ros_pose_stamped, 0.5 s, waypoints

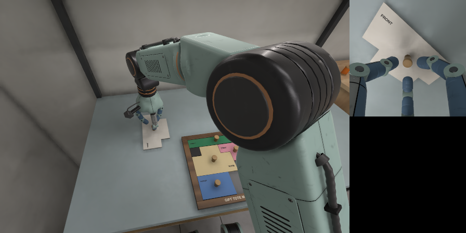R 501 213 55, 0 0 -100, 98 20 0, 33, tips 0 -25 147, 21 13 147, -21 12 147. Base. Camera 81 197 528, 67 -12 -73, -17 -99 0
pose: {position: {x: 0.5013, y: 0.2128, z: 0.0546}, orientation: {x: 0.634, y: 0.773, z: 0.000, w: 0.000}}
gripper: {position: 0.0327}
thumb: {thumb_x: 0.0000, thumb_y: -0.0246, thumb_z: 0.1468}
index: {index_x: 0.0210, index_y: 0.0125, index_z: 0.1470}
middle: {middle_x: -0.0209, middle_y: 0.0120, middle_z: 0.1470}
base: {forward: 0.0000, left: 0.0000, turn_left: 0.000}

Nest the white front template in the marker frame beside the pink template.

pose: {position: {x: 0.5025, y: 0.2121, z: 0.0388}, orientation: {x: 0.634, y: 0.774, z: 0.001, w: 0.001}}
gripper: {position: 0.0262}
thumb: {thumb_x: 0.0000, thumb_y: -0.0206, thumb_z: 0.1468}
index: {index_x: 0.0170, index_y: 0.0105, index_z: 0.1470}
middle: {middle_x: -0.0179, middle_y: 0.0100, middle_z: 0.1470}
base: {forward: 0.0001, left: -0.0001, turn_left: 0.000}
